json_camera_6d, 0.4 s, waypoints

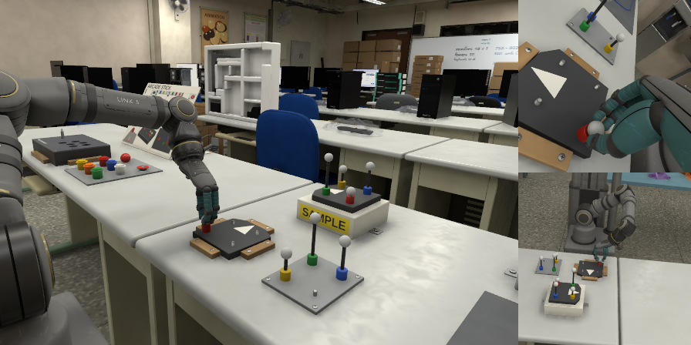R -105 88 700, -1 96 27, 52 24 -82, 13, tips 10 25 104, 18 52 105, 4 50 105. Base. Camera 326, 2 -96 -28
{"arm": {"position": [-0.105, 0.088, 0.700], "rotation": [0.857, -0.129, 0.499, 0.515, 0.241, -0.822], "gripper": 0.013, "thumb": [0.010, 0.025, 0.104], "index": [0.018, 0.052, 0.105], "middle": [0.004, 0.050, 0.105]}, "base": [0.000, 0.000, 0.000]}

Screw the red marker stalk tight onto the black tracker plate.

{"arm": {"position": [-0.105, 0.088, 0.701], "rotation": [0.864, -0.120, 0.490, 0.504, 0.245, -0.828], "gripper": 0.024, "thumb": [0.012, 0.018, 0.104], "index": [0.018, 0.059, 0.106], "middle": [0.004, 0.059, 0.105]}, "base": [0.000, 0.000, 0.000]}
